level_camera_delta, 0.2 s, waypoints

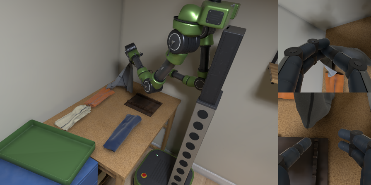R 145 804 1461, -62 69 37, 42 -10 90, 45, tips 0 -32 146, 12 31 146, -12 31 146. L 23 619 1472, -9 55 83, 64 67 -37, 0, tips 0 2 144, 12 0 145, -12 -3 147. Base. Camera 939, 7 52 85, 99 -13 0

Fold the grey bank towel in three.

R486505491498504501509t500496500i500504500m500505500 Lt500480487i500516491m500518490 B500500500
